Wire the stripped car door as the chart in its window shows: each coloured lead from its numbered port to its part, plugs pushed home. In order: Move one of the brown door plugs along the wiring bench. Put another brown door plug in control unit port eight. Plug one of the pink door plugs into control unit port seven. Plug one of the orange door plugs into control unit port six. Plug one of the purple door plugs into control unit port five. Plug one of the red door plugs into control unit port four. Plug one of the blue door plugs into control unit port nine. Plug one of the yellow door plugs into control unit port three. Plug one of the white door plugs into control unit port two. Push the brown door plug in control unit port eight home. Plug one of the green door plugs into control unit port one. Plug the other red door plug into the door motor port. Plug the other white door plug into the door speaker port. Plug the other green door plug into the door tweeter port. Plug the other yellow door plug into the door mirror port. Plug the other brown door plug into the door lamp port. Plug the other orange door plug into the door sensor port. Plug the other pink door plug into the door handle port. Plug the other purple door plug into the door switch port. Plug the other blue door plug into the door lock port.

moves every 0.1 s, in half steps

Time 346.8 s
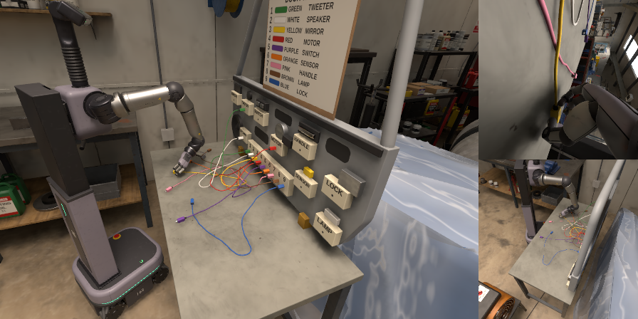C529 R422671520431572495506499400013t514522591i514557591m506537562r492533556e428570526

hold
Ri500495500
Ri501495500
Rt500501500i501495500
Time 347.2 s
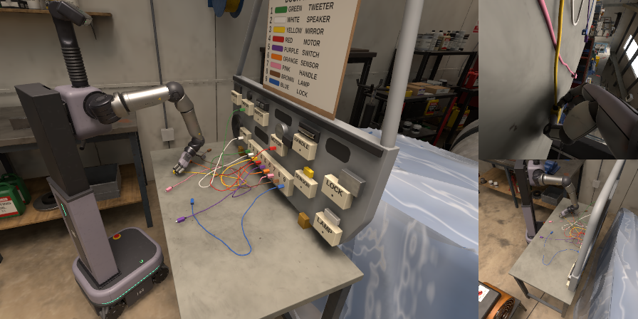C529 R422671520431572495506499400007t515525591i515551591m506537562r492533556e428570526

Rt500502500i501495500
Rt499503500i500495500
Rt500503498i500497498
Rt501512493i502489492m500500498r500500498
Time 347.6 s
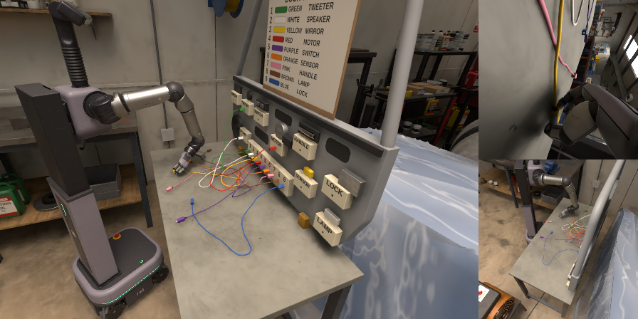C529 R422671520431572495506499400004t514526590i515549592m506537562r492533556e428570526

Rt503520488i504483487m500500497
Rt503521487i504481485r500500497
Rt503522487i502479485m500500497
R498490499t504523486i504479485r500500498
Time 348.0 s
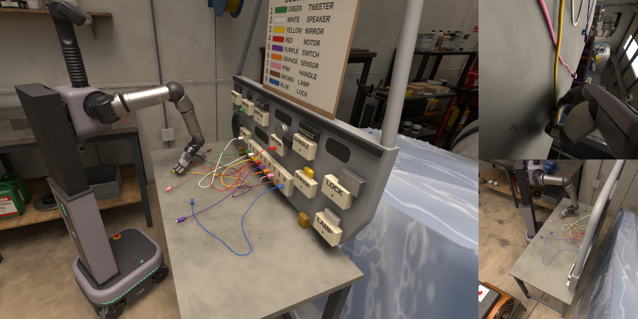C529 R422671520431572495506499400004t514527591i516549592m506537558r492534552e428570526

R498478499m500500497r500500498
R498462499i505479483r500500498
R498450501e497458482
R498450501m500500498r500500498
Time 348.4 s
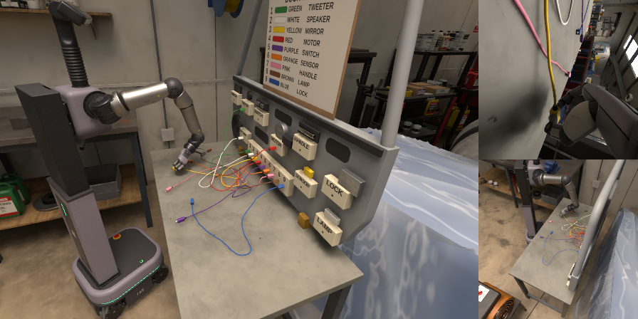C529 R422665520431572495506499400004t515527591i515548592m506537556r492534550e427565525

R498460501
R498476501
Rt503523484m500501498r500501498
hold
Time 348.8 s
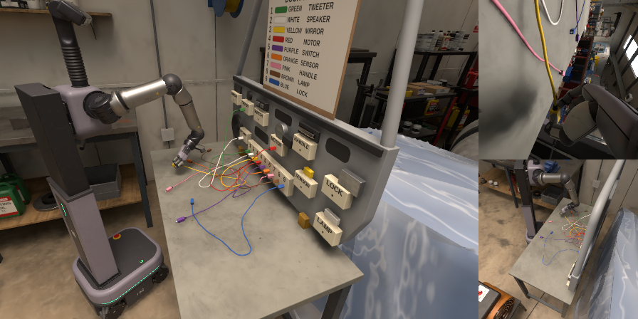C529 R422661520431572495506499400004t515527591i515549592m506538553r492534548e427561523

hold
hold
R498480499r500501500
R496458499500498500500
R494418500502496499500
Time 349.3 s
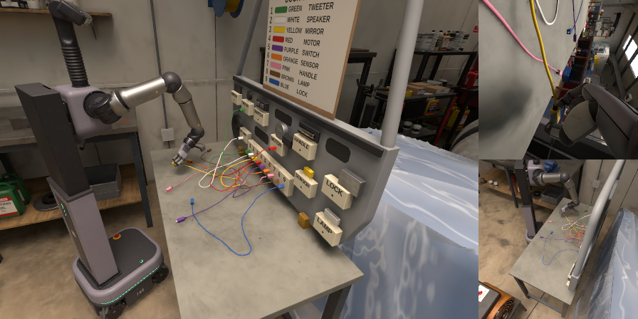C529 R422657520431572495507499400004t515527591i515549592m506538552r492535547e426559522

R488390501502492499500e467410469
R486384504502486499500e461408469
R489398507502480499500e460424475
R498428515502474501500
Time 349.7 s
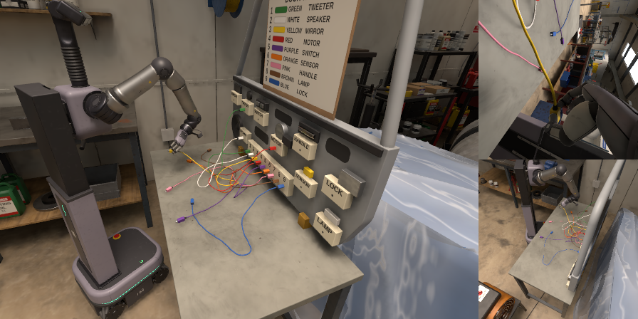C529 R421640520432573490515501401004t515527591i515549592m506538552r492535547e420544518

R508452523502466501500
R516470529503462503500
R519476532504458501500
R519478532505456503500
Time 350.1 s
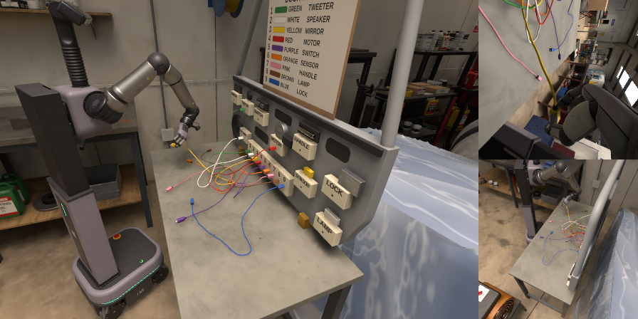C529 R424634524435572477536503407004t515527591i515549592m506538552r492535547e416540520

R519478532504456501500e484490517
R519480532505456503500
R519480534505456503500
R519480534505456503500
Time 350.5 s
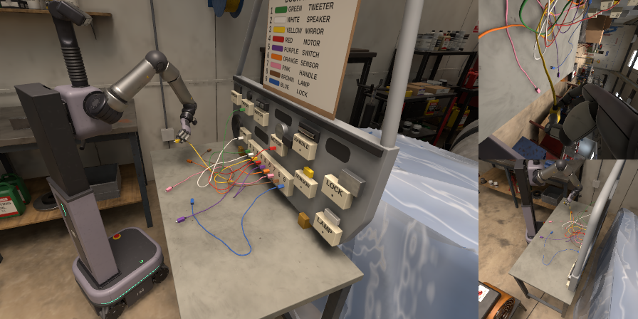C529 R427631529441572463559506419004t515527591i515549592m506538552r492535547e414539523

R519478532505456503500
R519478532505456503500
R518478530505456503500e486488504
R519478532505456503500e488488501
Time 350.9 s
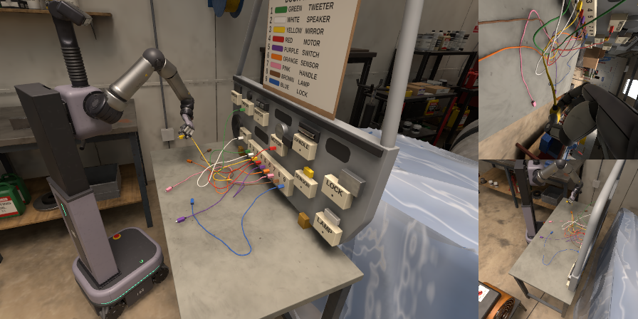C529 R431628534451572451577510437004t515527591i515549592m506538552r492535547e411537525

R518478530505456503500e487488499
R517478533503456503500e487488499
R516478531503456503500
R517478533503456503500
